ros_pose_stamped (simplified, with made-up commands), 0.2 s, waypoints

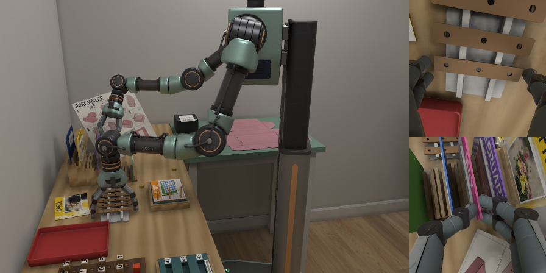R 640 8 152, 6 61 -79, 96 19 22, 0, tips 0 -8 145, 12 8 146, -12 8 146. L 481 353 23, 1 0 -100, -90 -45 -1, 119, tips 0 69 146, 12 -67 147, -12 -67 147. Base. Camera 5 1406 668, 15 -93 -33, -99 -16 -1
right_pose: {position: {x: 0.6397, y: 0.0076, z: 0.1523}, orientation: {x: -0.572, y: -0.753, z: -0.276, w: 0.170}}
right_gripper: {position: 0.0000}
right_thumb: {thumb_x: 0.0000, thumb_y: -0.0078, thumb_z: 0.1453}
right_index: {index_x: 0.0115, index_y: 0.0080, index_z: 0.1462}
right_middle: {middle_x: -0.0115, middle_y: 0.0080, middle_z: 0.1464}
left_pose: {position: {x: 0.4809, y: 0.3527, z: 0.0233}, orientation: {x: -0.850, y: 0.526, z: -0.005, w: 0.004}}
left_gripper: {position: 0.1187}
left_thumb: {thumb_x: 0.0000, thumb_y: 0.0686, thumb_z: 0.1456}
left_index: {index_x: 0.0115, index_y: -0.0671, index_z: 0.1466}
left_middle: {middle_x: -0.0115, middle_y: -0.0673, middle_z: 0.1466}
base: {forward: 0.0000, left: 0.0000, turn_left: 0.000}

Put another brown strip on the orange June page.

right_pose: {position: {x: 0.6398, y: 0.0078, z: 0.1523}, orientation: {x: -0.572, y: -0.753, z: -0.276, w: 0.170}}
right_gripper: {position: 0.0003}
right_thumb: {thumb_x: 0.0000, thumb_y: 0.0111, thumb_z: 0.1349}
right_index: {index_x: 0.0115, index_y: -0.0068, index_z: 0.1394}
right_middle: {middle_x: -0.0115, middle_y: -0.0078, middle_z: 0.1388}
left_pose: {position: {x: 0.4805, y: 0.3526, z: 0.0234}, orientation: {x: -0.850, y: 0.527, z: -0.005, w: 0.004}}
left_gripper: {position: 0.1121}
left_thumb: {thumb_x: 0.0000, thumb_y: 0.0636, thumb_z: 0.1461}
left_index: {index_x: 0.0115, index_y: -0.0601, index_z: 0.1471}
left_middle: {middle_x: -0.0115, middle_y: -0.0672, middle_z: 0.1466}
base: {forward: -0.0001, left: 0.0002, turn_left: 0.000}
